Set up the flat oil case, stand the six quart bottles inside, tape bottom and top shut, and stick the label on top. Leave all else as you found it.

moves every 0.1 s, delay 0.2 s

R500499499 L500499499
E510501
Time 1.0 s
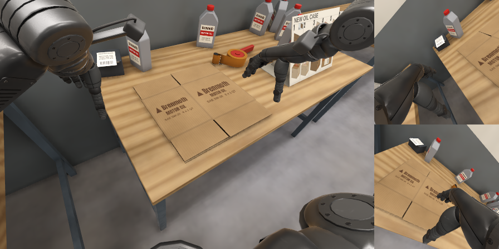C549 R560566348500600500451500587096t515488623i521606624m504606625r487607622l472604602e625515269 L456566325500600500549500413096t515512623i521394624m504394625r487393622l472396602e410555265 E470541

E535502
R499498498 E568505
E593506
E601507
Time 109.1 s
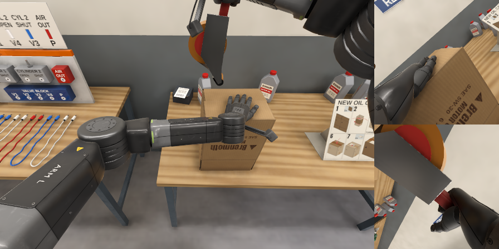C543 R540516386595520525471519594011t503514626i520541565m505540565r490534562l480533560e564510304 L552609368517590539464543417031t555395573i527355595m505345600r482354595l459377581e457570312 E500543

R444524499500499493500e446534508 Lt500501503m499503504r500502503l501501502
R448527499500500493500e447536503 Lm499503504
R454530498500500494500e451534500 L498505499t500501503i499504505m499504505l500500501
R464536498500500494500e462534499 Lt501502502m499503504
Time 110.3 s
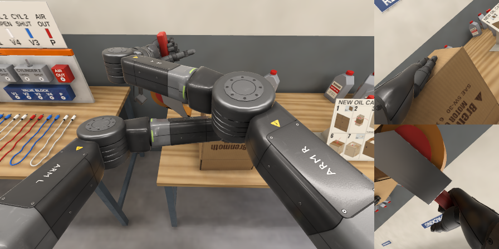C543 R503552386596495526476526594011t504514626i520541565m505540565r490534562l480533560e525542307 L552608368517591539464542417031t557396574i527356596m505346601r483355596l460376584e457569312 E500543

Lt501502502m498505506
Lt500501502r500502502
R502498499500499501500 Lt499501502r500501502
R504501500502496500500 Li498504505
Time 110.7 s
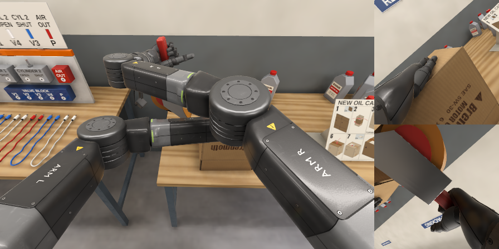C543 R503554386596494526477526594011t504514626i520541565m505540565r490534562l480533560e524544307 L552609368517591539464542417030t556396574i527357596m505346601r483355596l460377585e457570312 E500543

R507504501505493500500e525509511 Lr500502503e502499500
R511505502506491500500 Lr500503504
R515503502505491501500e537510513
R520499501e534508509 Li499504504
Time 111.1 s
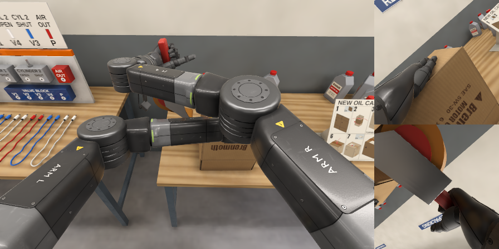C543 R504555387595492531471522593011t504514626i520541565m505540565r490534562l480533560e529545309 L552609368517591539464542417030t556396575i526356597m504346601r482355597l460377585e458570312 E500543

R523496499501498501500 Lr500502502
R524493499
R522493499 Lt499500501m499505506
R516492499 Li500504504r500503503
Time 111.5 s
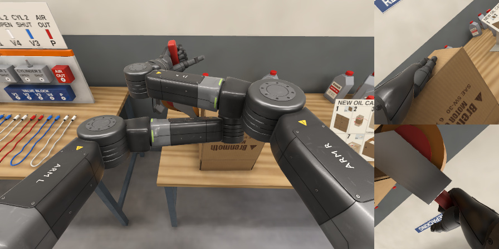C543 R511555388592491537465519592011t504514626i520541565m505540565r490534562l480533560e542549313 L552609368517590539464543417030t556396575i526357597m504346602r482355597l460377585e457569312 E500543

R511491499 Lm499506506
R508489500500500500500 Lm499504504
R507489500 Lm499505505
R506491500500500499500
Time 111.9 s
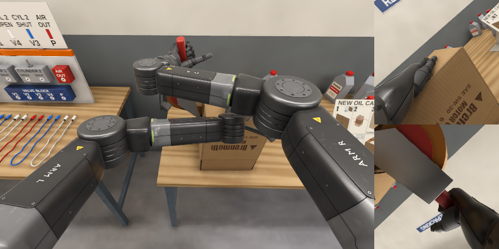C543 R516553387593493537464517592011t504515626i520541565m505540564r490534562l480533561e549548314 L552609368517590539464543417030t556396574i527357597m504346602r482355597l460377585e458569312 E500543

Lm499506506
hold
Li500504505
hold
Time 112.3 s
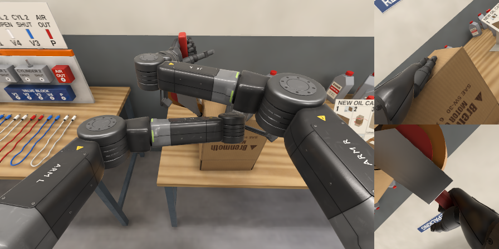C543 R517551387593495537464516592011t504515626i520541565m505540564r490534562l480533561e550546314 L552609368517591539464543417030t556396574i527357597m504347602r482355597l460377585e458569312 E500543

R504495500499500497500
R505490500498500497500
R507483501497499497500 Li500504504
R509477501496499497500 Lr500502503
R510473502496499498500
R511472502496499498500
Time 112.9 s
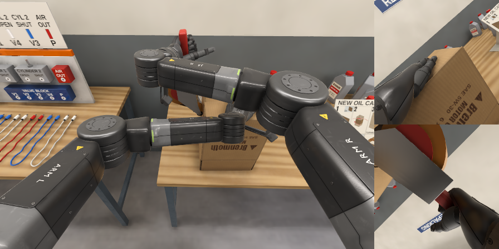C543 R517548388592496538463518591011t504515626i520541565m505540564r490534562l480533561e551545314 L552609368517590539464543417030t556396574i527357597m504347602r482355597l460377585e458569312 E500543

R514476502497498499500 Lr500501501
R519484501497498501500 Lt498500501
R524492501498499505500
R526497501499500507500 Lr500502502
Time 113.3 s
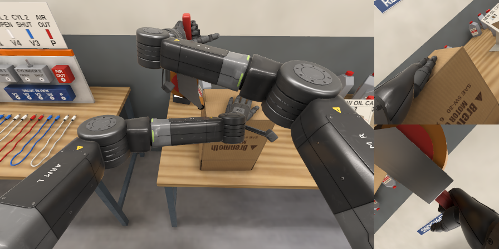C543 R519539388592500539461520590010t504515626i520541565m505540564r490534562l480533561e553540314 L552609368517591539464543417030t556396574i527357597m504347602r482355597l460377585e458569312 E500543

R526500500499500508500e524501500 Li499504504
R526502500499500509500e525500499 Lm499506507r500503502
R525503500499499510500
R524505500499499510500 L498506499i499504505r500503503
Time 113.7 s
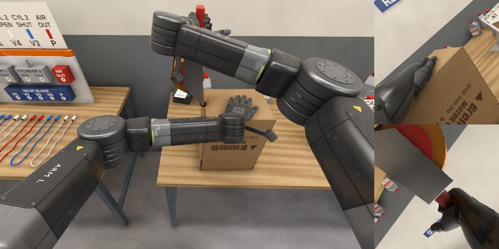C543 R527538389591512540459516590010t504515626i520541565m505540564r490534562l480533561e561540314 L552609368517591539464542417030t555396575i527357597m504346601r482355597l460377585e458569312 E500543

R523505500500500511500 Lr500504504
R522506500500500511500
R521507500500500512500
R521508500500500512500
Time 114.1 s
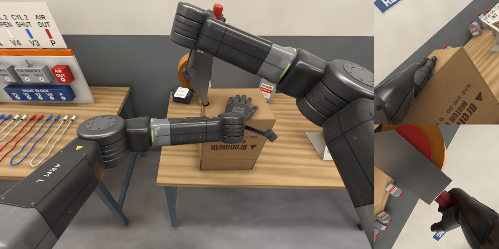C543 R536539389588525540456511589010t503515626i520541565m505540565r490534562l480533561e570541314 L552608368517590539464543417030t554396575i526356597m504346601r482355597l460377585e457569312 E500543

R521509500500500513500 Lt501500500
R520510499500500513500 Li500504504
R520510499500500512500 Lt501500499r501503504
R520509499500500511500 Lt501500499
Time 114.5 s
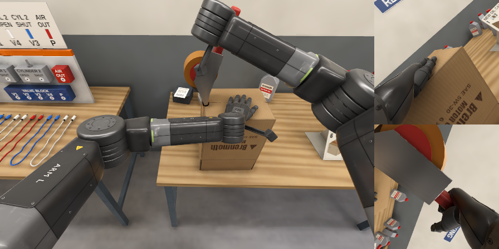C543 R544543389583539540455503589010t503515626i520541565m505540565r490534562l480533561e579544312 L552608368517590539464543417030t555396575i526356597m504346602r482356597l460377585e457569312 E500543

R520508500500500509500 Lt500500499m500507507
R521507500500500507500 Li500504505
R521506500500500506500 L498504499r500503504
R521505499500500505500 L497502498
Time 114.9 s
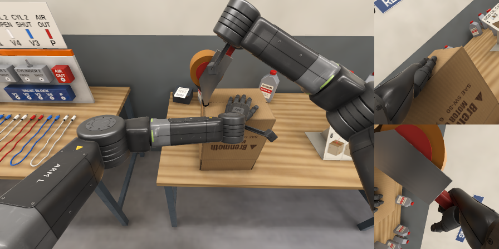C543 R552547389576551540455497589010t503515626i520541565m505540565r490534562l480533561e587549310 L552609368517590540464543417030t556396574i527357597m504346602r483355597l460377585e457569312 E500543

R521506499500500505500 L497496497i500503504r500502503
R521506499500500505500e518504491 L497489495496500501500r500502503
R522506499500500505500e520504489 L497485489497501501500i500503503r500501502
R523505499500500504500 L498486478i500500499r500499499
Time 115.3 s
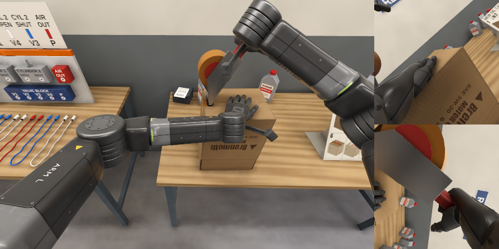C543 R560550389571557540455493589010t503515626i520541565m505540565r490534562l480533561e594552306 L552608368516591539464542417029t555396574i527357598m504347603r483356598l460377585e457569312 E500543

R525505498500500504500 L498490468i500498497m500498499r500500499
R527505498500500504500 L498495461i500497496m500495495r500500499
R528506499500500504500 L498499460m500495495r500499498
R528506499501500504500 L498502463m500497496e499504499
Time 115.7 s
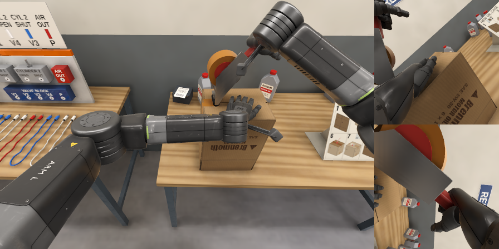C543 R568553389567563540456490589010t503515626i520541565m505540565r490534562l480533561e602554302 L551604361516592537463540416026t555396574i527359599m504352608r483357600l460377585e455567312 E500543

R529506499500500503500 L498505472e501503499
R531506499500500503500 L498509484r500499499e501504499
R533506500500500503500 L499513493
R534506500500500503500 L499515498
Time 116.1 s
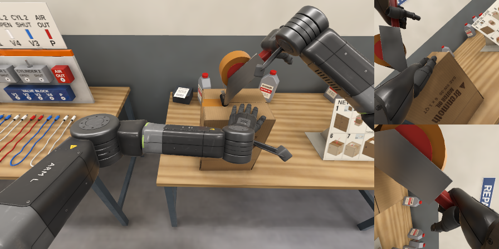C543 R579556389562567540457486589010t503515626i520541565m505540564r490534562l480533561e609557296 L550605348516592537463540416029t555396574i527357597m504347602r482356598l460377585e453569312 E500543

R535505499500500503500 L499512499
R536505499 L499509499
R538504499501500501500 L499507500i500501502m501503503l500503503
R540504500501500501500 L499506500m501504504r500503503l500503503
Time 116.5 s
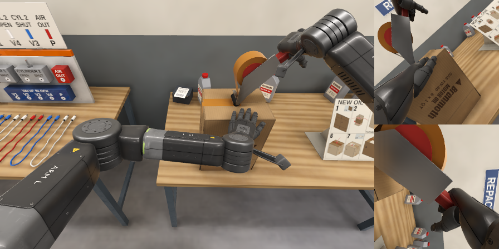C543 R592558389558571540458484589010t503515626i520541565m505540565r490534562l480533561e615558290 L551609346516591537463541417032t555396574i527355595m504344599r482353595l460377585e453572312 E500543

R541504500500500501500 Li500503504r500503504l500502502
R541503500500500501500e513498484 Li500504505m501503504r500503504l500500499
R540503500e512496485 Ll500501500
R540502500501500500500 Li501504505m501503505r500504505
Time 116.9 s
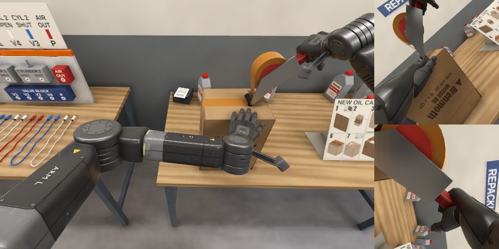C543 R607560389555573540458482589010t503515626i520541565m505540564r490534562l480533561e621559285 L551609347517591539463542417032t555396574i526354594m504345599r482353595l460377585e454572312 E500543

R537503499501500500500 Li501505505m501504506l500500501
R534504499500500501500 Li501505505m501505506l500499499
R527505499500500502500 Lm501507507r501505506l500501501
R521506500500500503500 Li500505506m501507507
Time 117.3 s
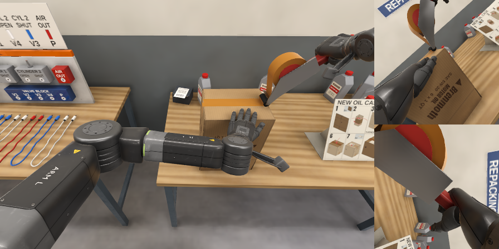C543 R623562390553575540459481589010t503515626i520541565m505540564r490534562l480533561e625558280 L551609347517590539463543417032t555396574i527355595m504344599r482353596l460377584e453572312 E500543

R513504500501500505500 Lm501506506
R508504499501500507500 Lm501506506r500505505
R505507498500500508500 Li501505506m501506507
R503512498500500508500
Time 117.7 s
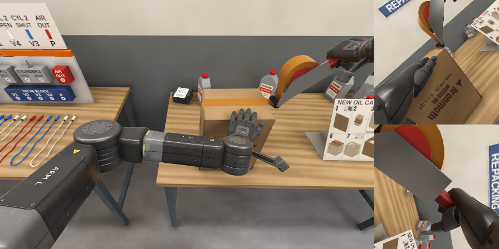C543 R631565390550576540460480589010t503515626i520541565m505540565r490534562l480533560e626559277 L550609347517590540464543417031t555396574i527356596m504346600r482354597l460377584e453572312 E500543

R500516499500500508500
R497515499500500507500 Li500505505
R492507499499500506500 Li500506506
R486498498499500505500 Li500505505m501507507
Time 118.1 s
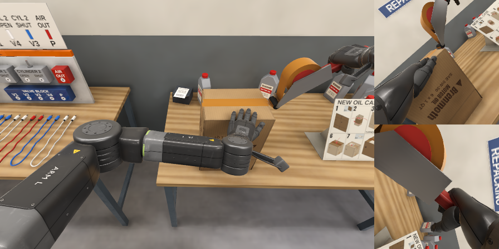C543 R633571389544580541461476589010t503515626i520541565m505540565r490534562l480533560e626561276 L550609347517590540464543417031t555396574i527356596m504346601r482355597l460377585e453572312 E500543

R484491499 Li500505506r501505505
R485490499 Lm501507507
R486491499 Li500506506
R489493499 Li501505505m502507508r501505505
